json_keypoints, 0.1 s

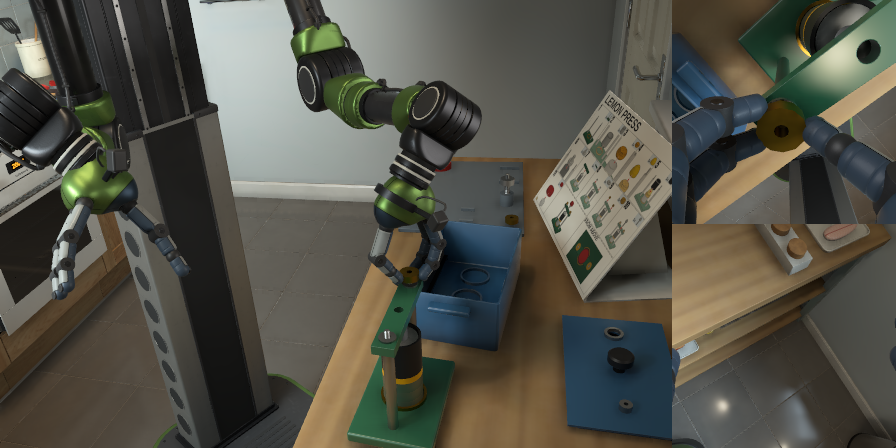R 455 -356 333, 67 -24 -71, 1 -95 32, 126, tips 0 -75 146, 12 74 147, -12 74 147. L 584 1 203, 1 0 -100, -31 -95 0, 19, tips 0 19 144, 12 -18 146, -12 -17 145. Base. Camera 1102 -579 707, -67 58 -47, 69 72 -9
{"right": {"points": [375.4, -327.8, 417.9, 454.9, -287.1, 309.4, 455.7, -425.4, 356.5], "thumb": [0.0, -74.9, 145.6], "index": [11.5, 73.7, 146.7], "middle": [-11.5, 73.7, 146.7]}, "left": {"points": [583.1, 0.6, 323.3, 578.2, -17.9, 203.2, 590.2, 19.7, 203.4], "thumb": [0.0, 18.9, 143.6], "index": [11.5, -18.4, 145.6], "middle": [-11.5, -16.9, 145.1]}, "base": [0.0, 0.0, 0.000]}

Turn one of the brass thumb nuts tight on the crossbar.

{"right": {"index": [11.5, 73.6, 146.8], "middle": [-11.5, 73.6, 146.8]}, "left": {"points": [583.9, 1.2, 324.4, 578.4, -10.8, 204.5, 590.7, 11.6, 204.4], "thumb": [0.0, 14.9, 142.6], "index": [11.5, -15.4, 144.6], "middle": [-11.5, -13.9, 144.1]}, "base": [-0.1, 0.1, 0.000]}
